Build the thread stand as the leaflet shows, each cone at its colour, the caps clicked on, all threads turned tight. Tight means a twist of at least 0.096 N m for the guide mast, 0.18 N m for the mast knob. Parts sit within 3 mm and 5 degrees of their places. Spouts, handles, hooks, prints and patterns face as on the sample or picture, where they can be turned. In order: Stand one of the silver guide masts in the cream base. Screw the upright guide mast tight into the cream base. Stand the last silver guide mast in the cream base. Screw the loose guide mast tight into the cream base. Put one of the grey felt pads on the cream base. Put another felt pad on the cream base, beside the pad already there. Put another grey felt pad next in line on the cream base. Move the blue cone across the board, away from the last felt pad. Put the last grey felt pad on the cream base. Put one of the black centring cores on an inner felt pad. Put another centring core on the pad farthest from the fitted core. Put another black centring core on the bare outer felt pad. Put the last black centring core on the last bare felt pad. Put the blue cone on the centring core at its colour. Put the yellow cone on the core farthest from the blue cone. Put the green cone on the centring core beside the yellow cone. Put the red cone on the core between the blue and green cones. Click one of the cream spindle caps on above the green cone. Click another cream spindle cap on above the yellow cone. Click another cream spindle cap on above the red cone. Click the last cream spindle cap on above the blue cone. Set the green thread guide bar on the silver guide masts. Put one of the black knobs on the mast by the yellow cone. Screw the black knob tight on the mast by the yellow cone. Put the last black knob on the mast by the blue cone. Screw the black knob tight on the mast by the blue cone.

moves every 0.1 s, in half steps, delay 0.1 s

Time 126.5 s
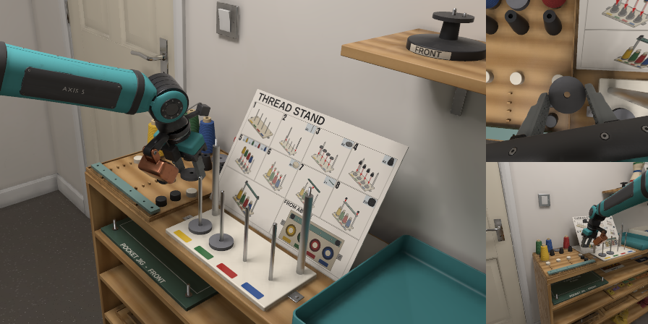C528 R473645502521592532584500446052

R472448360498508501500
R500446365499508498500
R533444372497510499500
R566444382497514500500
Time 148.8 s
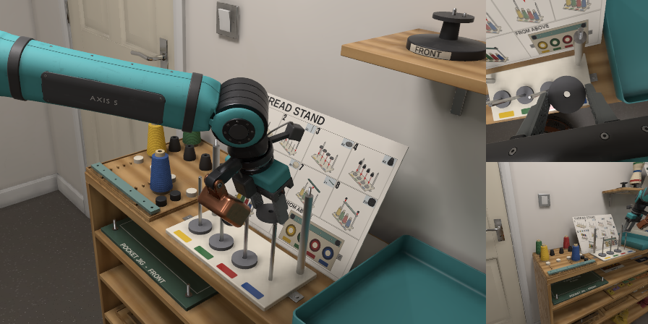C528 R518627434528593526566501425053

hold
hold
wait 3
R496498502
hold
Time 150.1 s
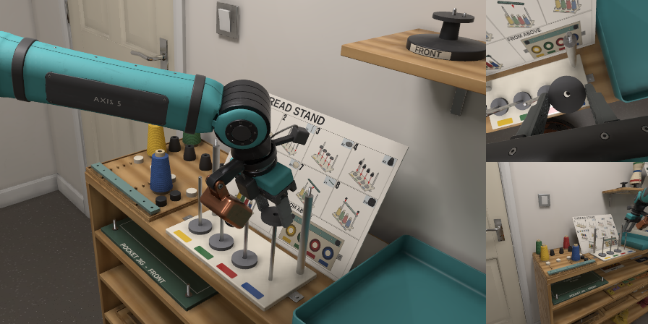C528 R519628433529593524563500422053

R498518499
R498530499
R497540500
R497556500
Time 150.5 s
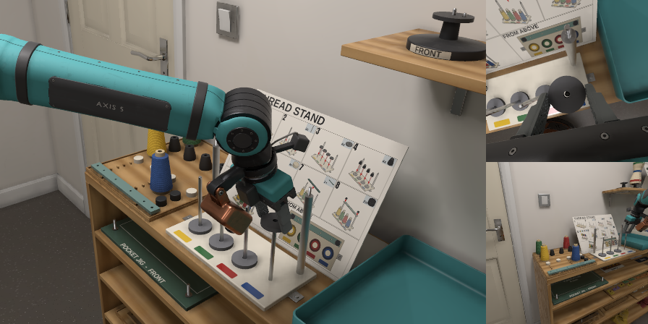C528 R519632433528593524563500422053

R497572500
R497584497
R496590499
R496590499
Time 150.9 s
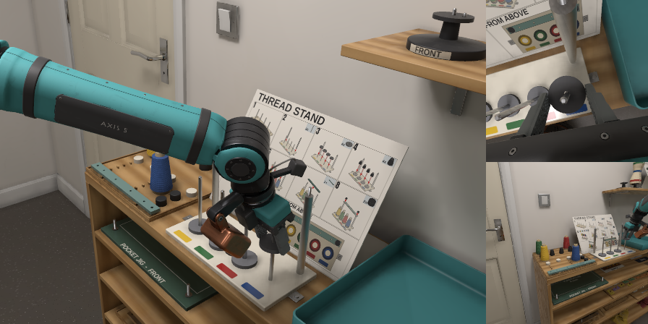C528 R519645433528593524563500422053

R497584500
R498572499
R497556497
R497534497
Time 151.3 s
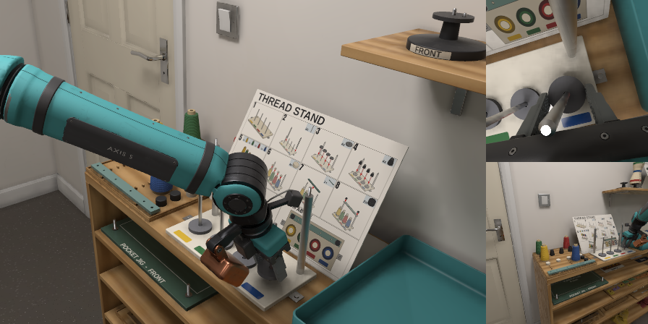C528 R520660433529593524563500422053

R496518499
R497506500
hold
hold
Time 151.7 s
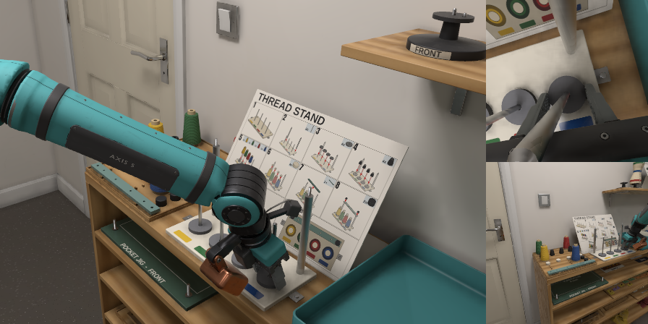C528 R519664433529593524563500422053

hold
R498498499498500499510
R498498499498500499507
hold
R497496500
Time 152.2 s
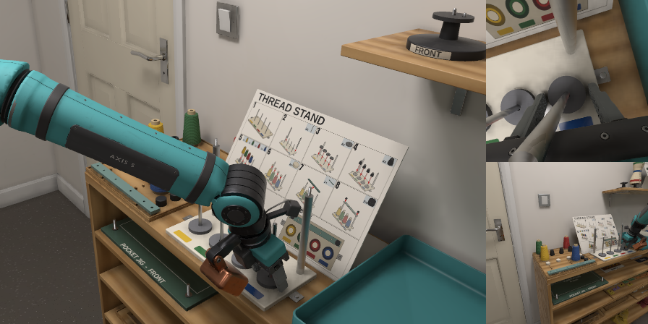C528 R519664433529593523563499422063

R496492499
R496484499
R489466494
R479446488
R462428490
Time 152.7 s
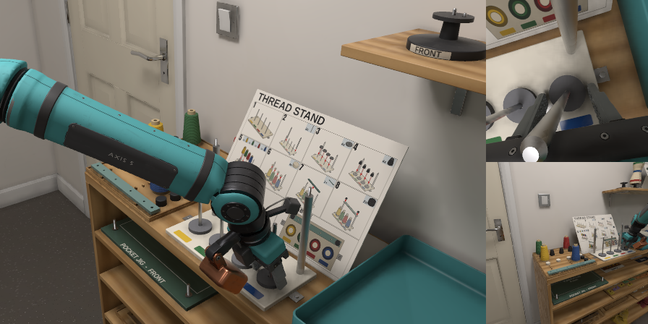C528 R519662433529593523563500422060

R443418500500496500500
R426416525500492500482
R413418553502490501500
R407422576502488501500
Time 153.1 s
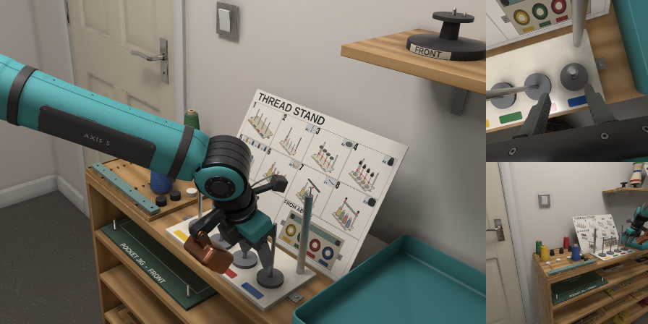C528 R511649433529593523564499424042

R404426592500484500500
R406430599500484500500
R408434603501482499500
R417442612503484500500
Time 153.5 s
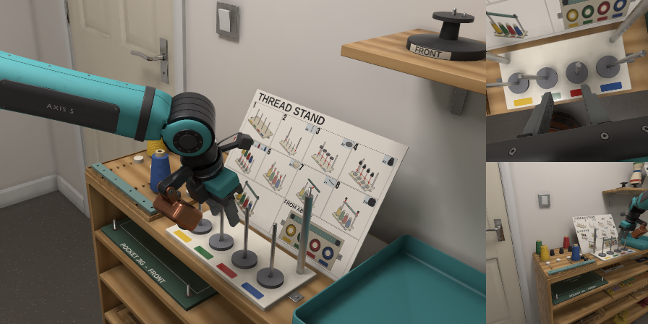C528 R495636448527593525570499429042

R427452620503482500500
R439464632501482501500
R451474641501480502500
R459482648501482502500
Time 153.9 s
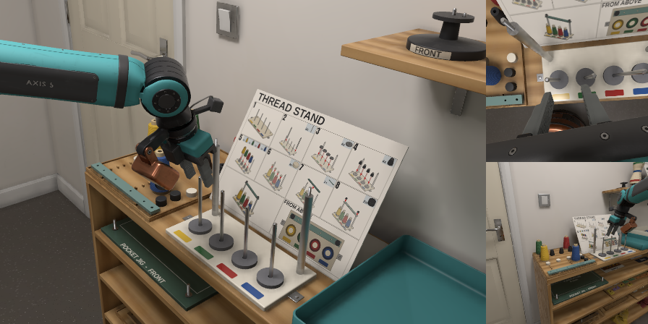C528 R481627468524593528577499436042

R463488651501482502500
R466496652502482499500
R468506649502482499500
R470520650503484501500
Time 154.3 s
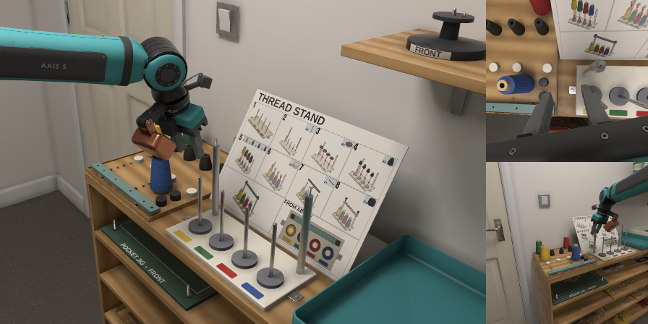C528 R475625493521593530583499445042

R475532648503486501500
R477542646503486501500
R483546643502486499500
R485550636500488500500
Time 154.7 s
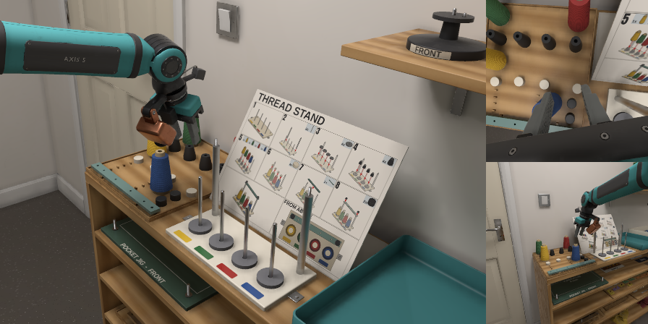C528 R470630519518593532588499452042

R487552628501490502500
R490554619503490501500
R493554614503490501500
R496554605502492499500
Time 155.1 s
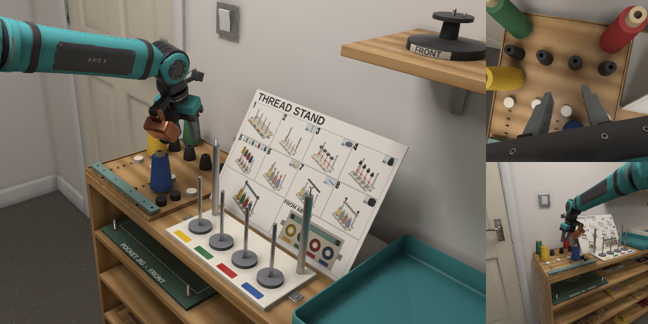C528 R468639542515593533591500458042

R495552596500492500500
R496540578502494499500
R497528555
R496516534502498499500
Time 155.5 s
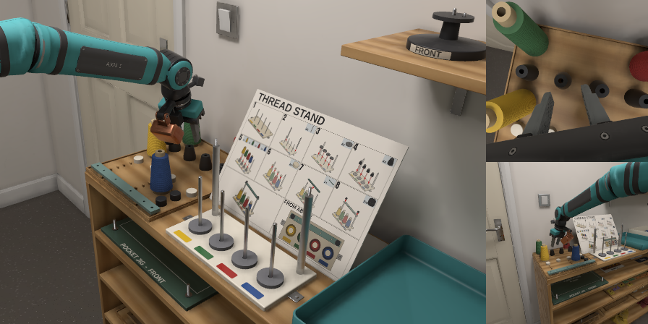C528 R467648559514593534593500463042

hold
hold
hold
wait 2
R501498497
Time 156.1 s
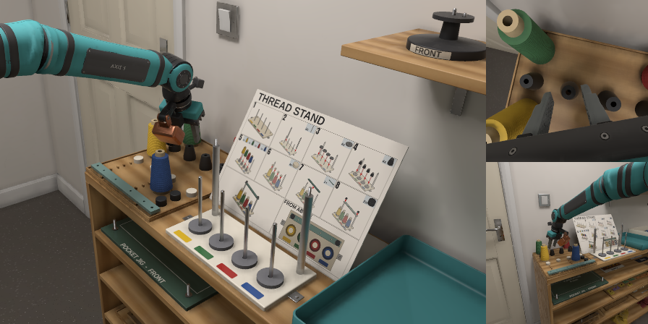C528 R467650563514593535593500464042

hold
hold
R499496498
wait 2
R499502498
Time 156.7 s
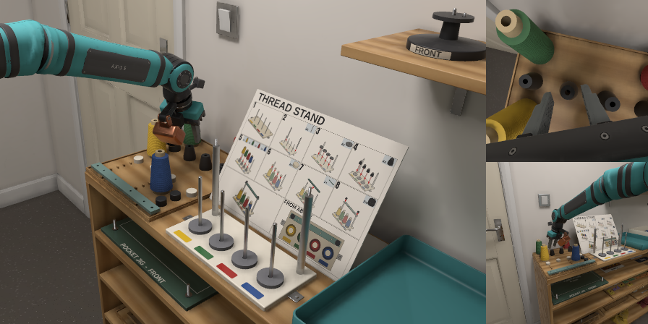C528 R467650563514593535593500464042

R497510499
R497522499500498500500
R497532499
R497538499
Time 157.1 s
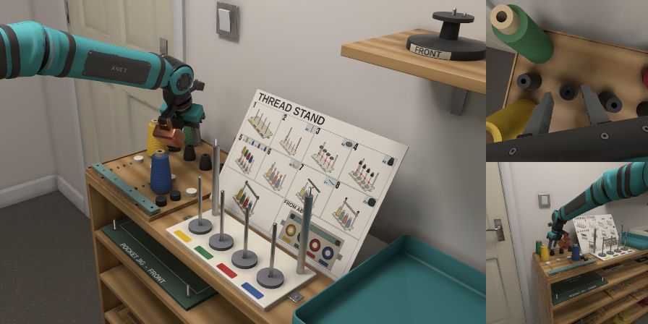C528 R467653563514593535593500464042

R498536501
R497526499
R499516498
hold
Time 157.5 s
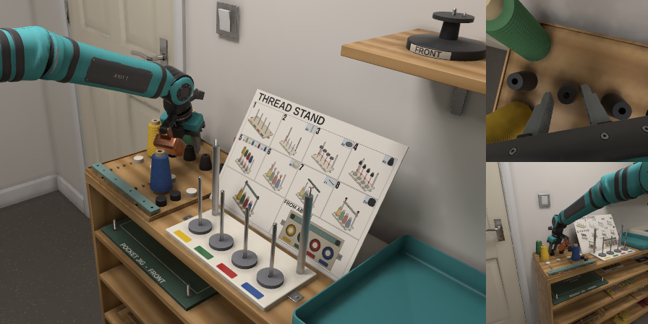C528 R467659563514593535593500464042

hold
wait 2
R498498501500500500482
hold
hold
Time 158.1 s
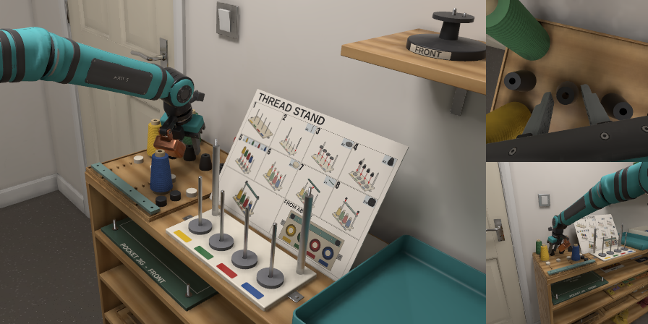C528 R467660563514593535593500464042

hold
R499492498
R499484498500500500494
R499468492500502500500
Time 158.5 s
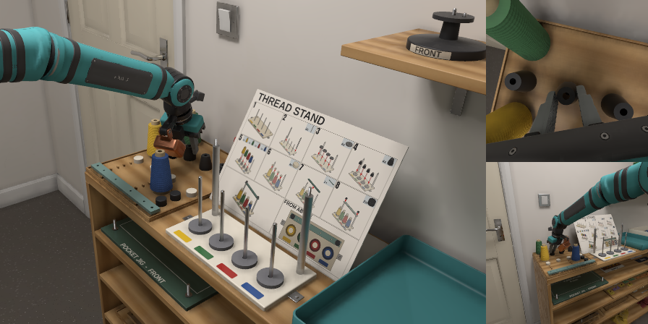C528 R467659563513593535593500464029

R499448481500504500500
R502430461500508500500
R504418434500512500500
R505418407500518500500
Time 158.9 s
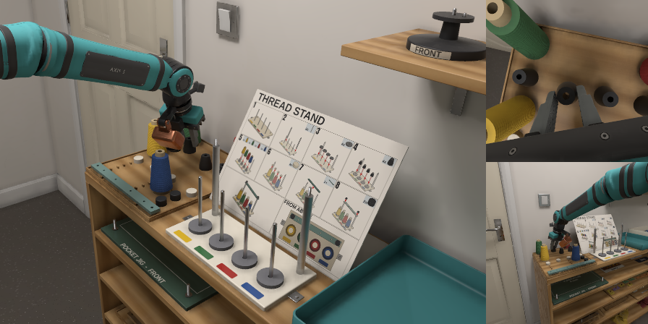C528 R468651559514593534592500462029

R507424384500522500500
R508432371500524500500
R511438362500524500500
R512444361500522500500
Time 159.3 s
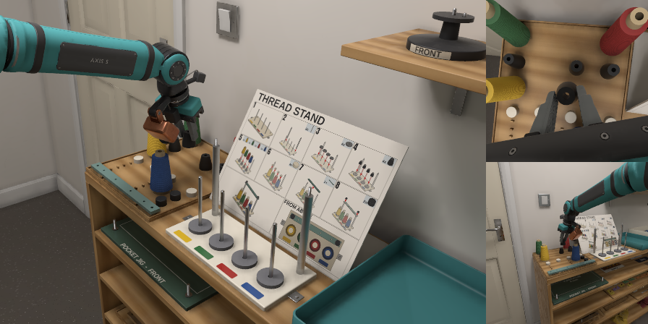C528 R469638539518593533587500450029

R515448358499522498500
R516454356497520499500
R519458355497520499500
R523460353498518501500
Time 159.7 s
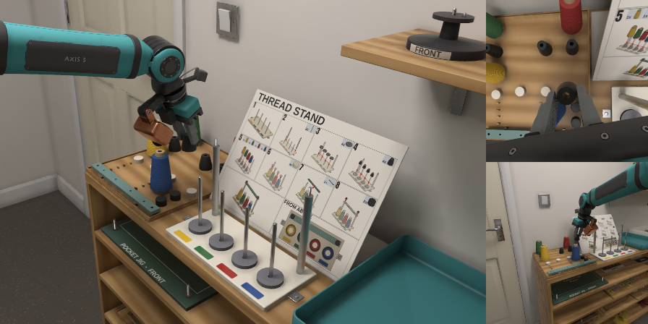C528 R472629515523593530580500439029

R529462355500516500500
R535462357500516500500
R544464361499516498500
R550470368497516500500
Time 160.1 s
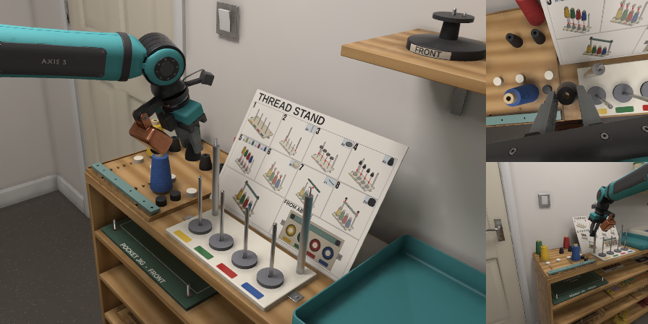C528 R477623490525593528573501432029

R560480377497514500500
R562494393497514500500
R563508408499514499500
R554514430499512499500
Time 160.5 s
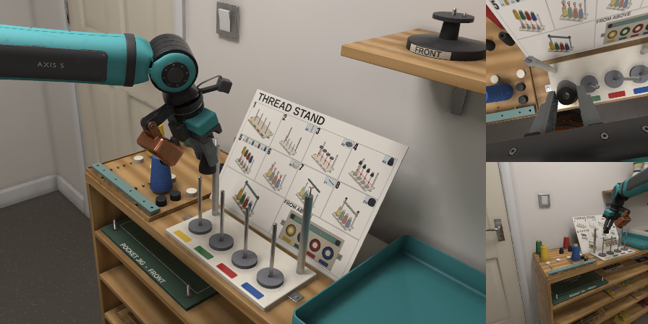C528 R487620469527593525567501426029

R541512451499510499500
R525508471
hold
R501500496
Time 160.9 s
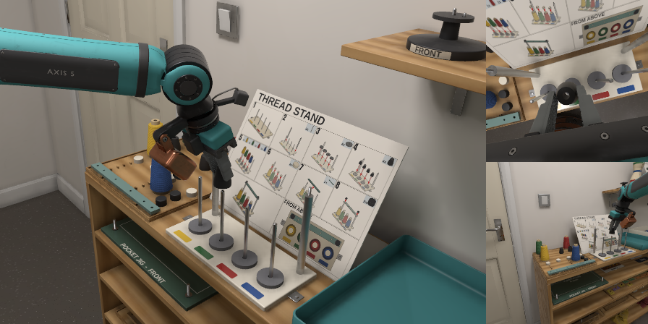C528 R494622461528593523563500422029

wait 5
R497496500
hold
hold
R496500499
R496502499
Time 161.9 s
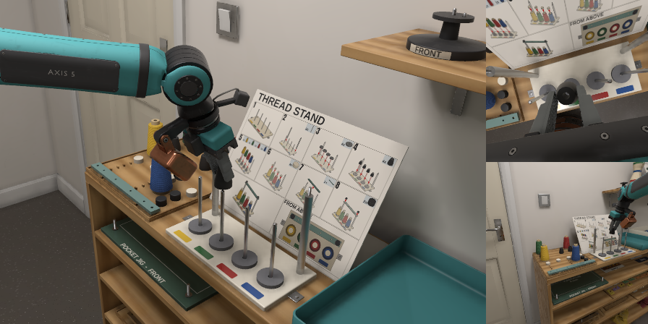C528 R495622461529593523563500422029

R496510499501502498500
R497516500
R497526500
R497536500
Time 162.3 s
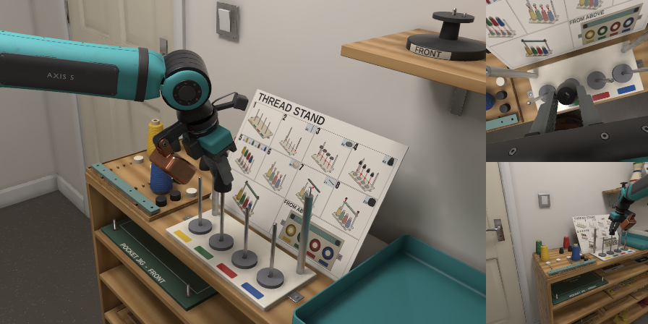C528 R494625461529593523562500422029

R497552500
R497566500
R497580500
R497586500
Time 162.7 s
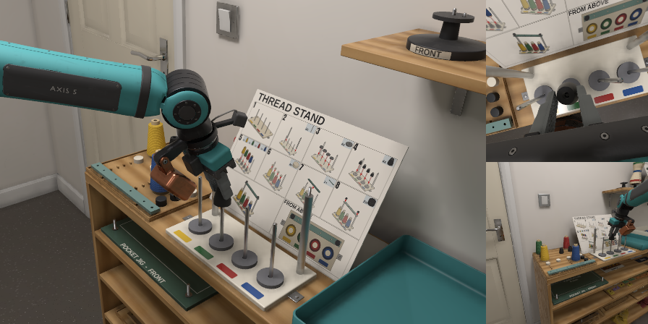C528 R494634461530593523562500422029

R497588500
R497584500
R497570500
R497554500
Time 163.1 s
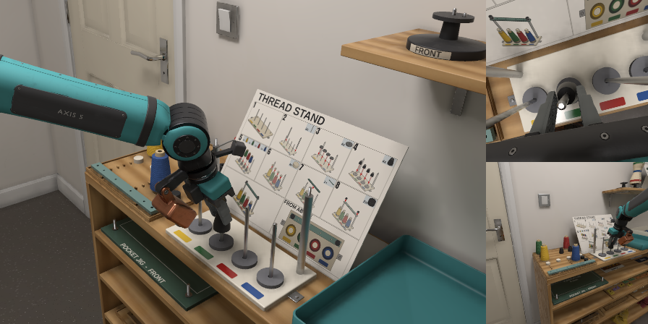C528 R494650461529593523562500422029

R496534499
R496518499
hold
R497500500
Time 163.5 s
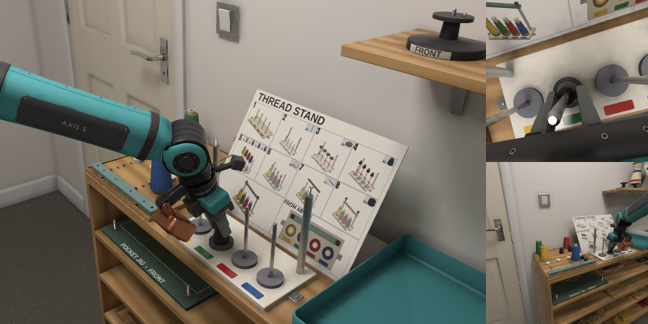C528 R494656461530593523562500422028

hold
hold
R498498499500500500500
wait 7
R498498499500500500512
hold
hold
hold
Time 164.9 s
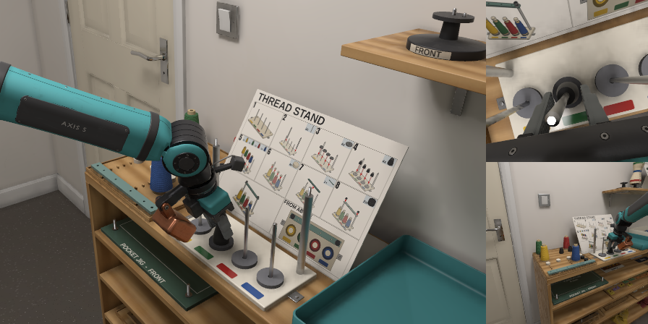C528 R494656461530593523562500422040

R497494500
R497488500
R497476500
R497450500
R497424500
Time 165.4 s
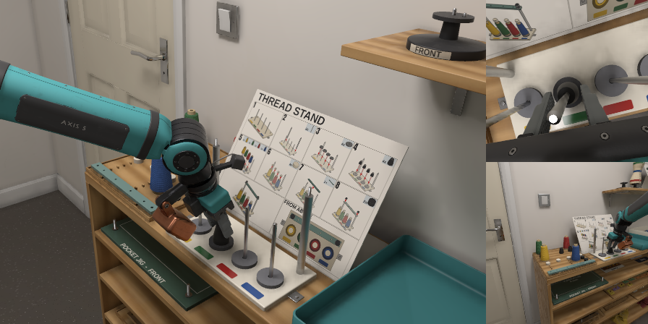C528 R494655461530593523562500422040

R497396500
R493382502500498500500
R484382513500494500500
R472396529500488500500
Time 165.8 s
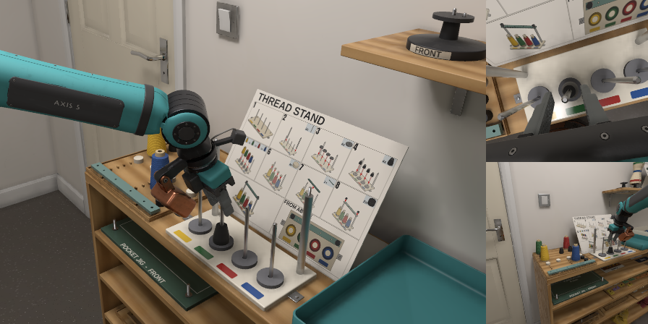C528 R494639461530593523563500422040

R450422555500478500500
R433448579500470500500
R422474604500464500500
R424492619503462500500
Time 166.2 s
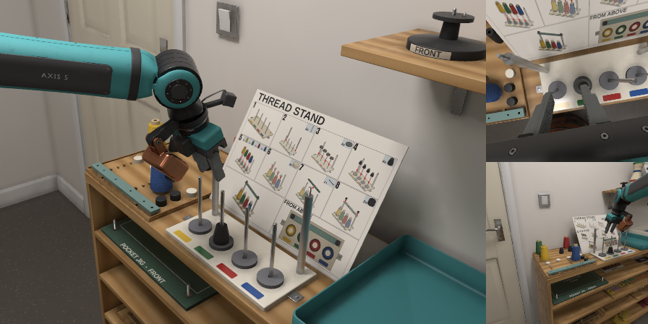C528 R487625469527593526571499429040

R433508632503462500500
R445518639503464500500
R460526644500466500500
R473530645500468500500
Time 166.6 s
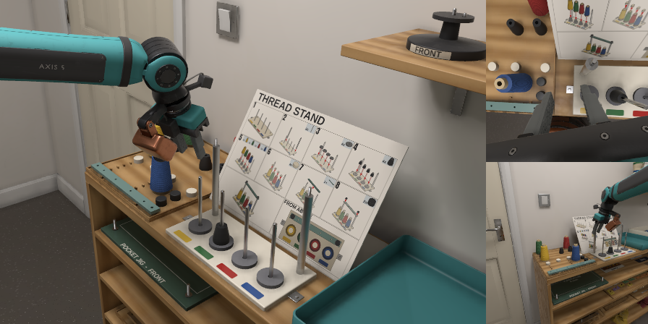C528 R475625491521593531584499446040

R491536643501470502500
R504540641503474501500
R517548635503476501500
R521554627502478499500
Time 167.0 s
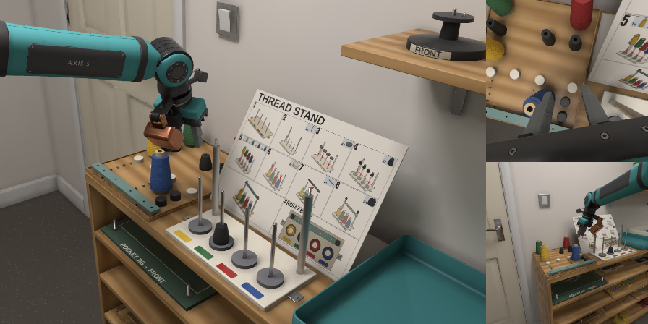C528 R473631516514593534593500463040

R524560617502480499500
R522562606502484499500
R521560592502486499500
R516554576502488499500
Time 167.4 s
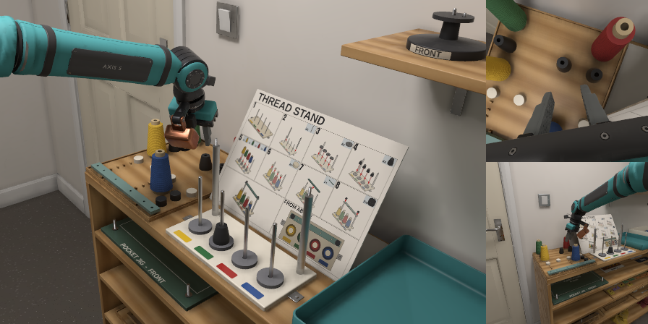C528 R477641537510593536597500474040

R512542555500490500500
R508528537
R504512520
hold
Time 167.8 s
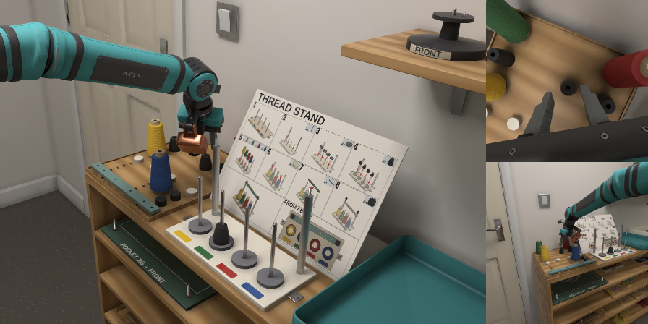C528 R480649549508593536598500480040

R498498500
hold
hold
R498502498
R498510498
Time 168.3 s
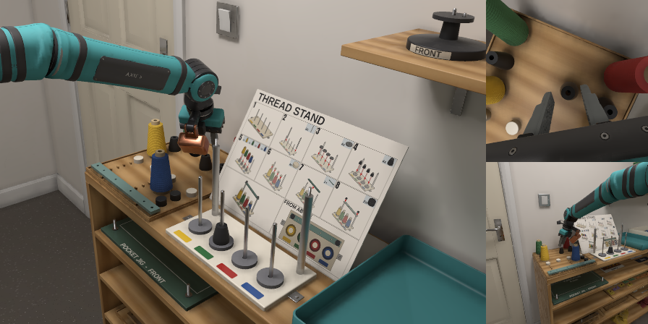C528 R480650550508593537598500480040

R498522498502498500500
R498534498
R498540498
R498538498
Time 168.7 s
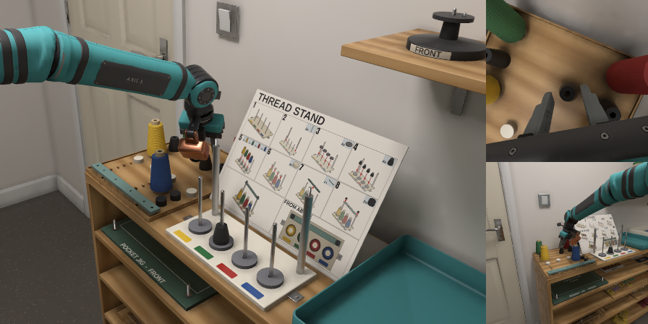C528 R480654550507592537598500481040

R498528498
R498516498
hold
hold
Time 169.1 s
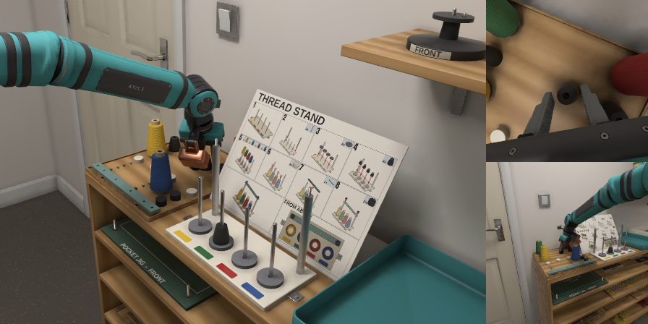C528 R480660550507592537598500481040

hold
R498498500500500500484
hold
hold
hold
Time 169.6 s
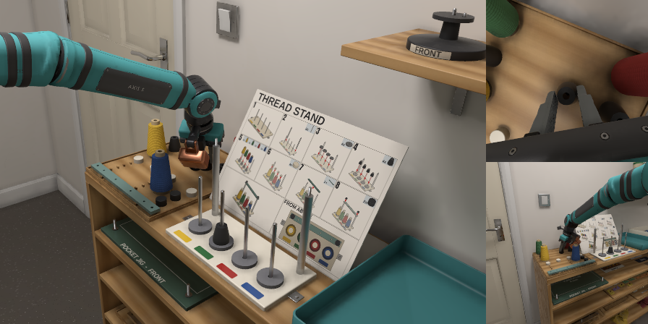C528 R480660550507592537598500481029

R498496498
R500488498500500500494
R501476496
R508452488500502500500
R515430481500504500500
R527404470500506500500
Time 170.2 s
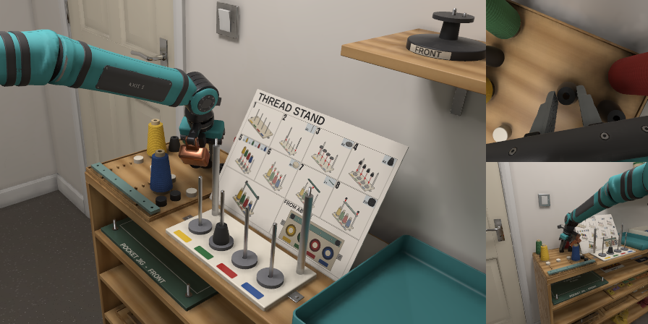C528 R480657549507593537598500481029

R533390461500506500500
R539384451500506500500
R538386442500508500500
R534392426500510498500
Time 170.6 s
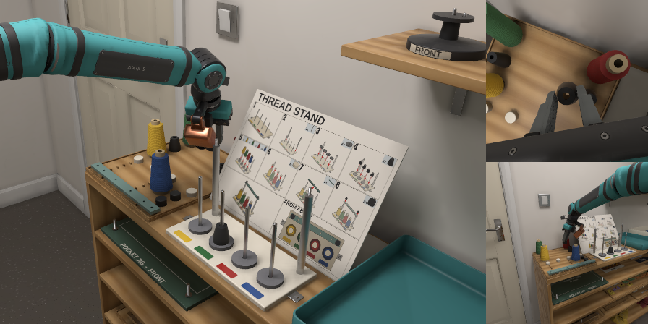C528 R486639543508593537597500477029

R527402407500512498500
R520414387499514498500
R516426373500516500500
R519438364500518500500
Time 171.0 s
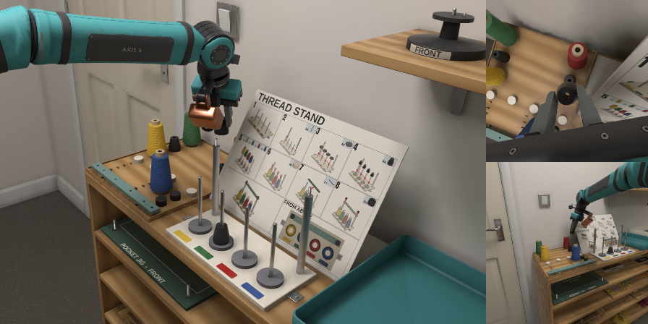C528 R491622528511592536596500471029

R523450360500518500500
R533464356500520500500
R540474355500522500500
R545486355497522499500
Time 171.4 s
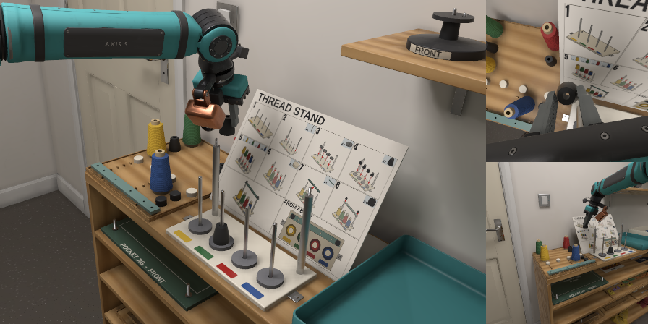C528 R496612504515592536592500461029

R547494355497522499500
R546504353497520499500
R548512353500518500500
R548522356500516500500
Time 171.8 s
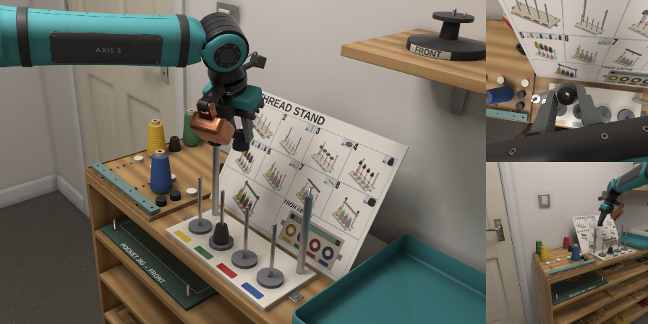C528 R504611479519592533586500449029

R546528358500516500500
R543534364497516499500
R541534372497516499500
R535534388499514498500
